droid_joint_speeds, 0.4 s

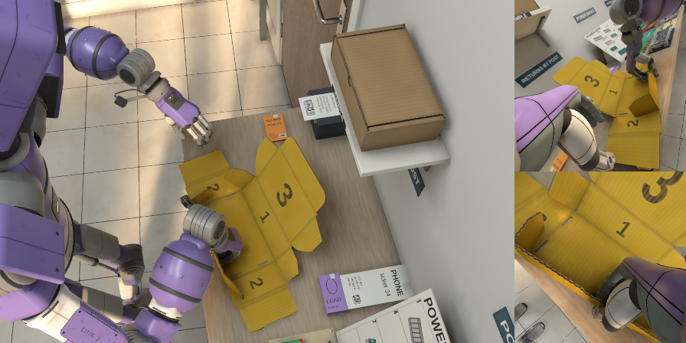R joints 39 28 -49 112 32 -98 40, 342 -78 19, -45 -10 -89, 86 22 -46, 1, tips 16 42 120, 20 58 123, 4 59 122, -12 61 122. L joints -10 61 2 134 63 -42 -11, 334 197 115, 17 -17 -97, -70 67 -24, 50, tips 15 -15 124, 21 -80 125, 4 -80 125, -12 -80 121. Torso joints 511. Base. Camera 392 -522 1214, 7 47 -88, 98 -18 -2

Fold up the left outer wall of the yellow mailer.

[0.11, -0.11, 0.03, -0.08, 0.12, -0.22, 0.05, 0.95, -0.005, -0.044, 0.018, 0.003, 0.026, 0.008, 0.000, 0.014, 0.004, 0.000, 0.000, -0.003, 0.01, -0.01, -0.03, -0.04, 0.02, 0.05, -0.06, 0.56, 0.000, -0.015, 0.000, 0.000, 0.015, 0.000, 0.001, 0.017, 0.000, 0.000, 0.015, 0.000, 0.001, 0.000, 0.000, 0.000]
